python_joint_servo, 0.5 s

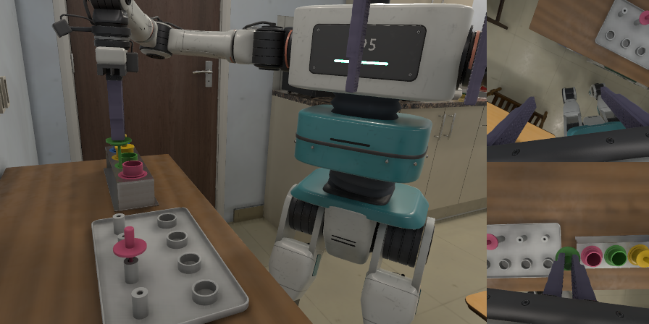R joints 91 79 -76 110 95 -103 75, 388 -404 189, 1 0 -100, -69 -73 -1, 13. L joints 128 33 -93 106 126 -98 75, 355 112 327, 0 0 -100, 0 -100 0, 128. Torso joints 342. Base. Camera 848 163 367, -82 -48 -32, -52 85 5
right.servo_j([1.591, 1.377, -1.330, 1.923, 1.665, -1.803, 1.316])
right.gripper.move(0.013)
left.servo_j([2.232, 0.577, -1.618, 1.857, 2.194, -1.710, 1.312])
left.gripper.move(0.128)
torso.move(0.342)
base.move(0.000, 0.000, 0.000)

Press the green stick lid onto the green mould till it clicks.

right.servo_j([1.561, 1.741, -1.299, 2.014, 1.690, -1.805, 1.046])
right.gripper.move(0.007)
left.servo_j([2.231, 0.577, -1.618, 1.857, 2.194, -1.710, 1.312])
